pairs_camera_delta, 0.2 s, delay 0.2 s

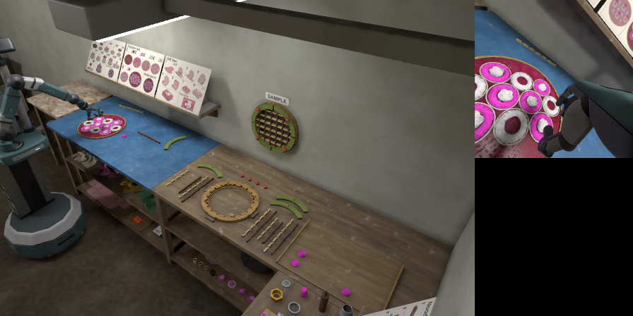R -1056 -291 2575, 0 81 59, 77 -37 51, 30, tips 16 16 107, 16 78 107, 6 44 74. Base. Camera 1393, -1 -81 -59

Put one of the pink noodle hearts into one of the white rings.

position x=+98 y=+41 z=-8 rotation rx=+0.0 ry=+6.5 rz=+4.0 grip=+1 thumb thumb_x=+0 thumb_y=+0 thumb_z=+0 index index_x=+0 index_y=+0 index_z=+0 middle middle_x=+0 middle_y=-1 middle_z=-1 | base forward=+0 left=+0 turn_left=+0.0
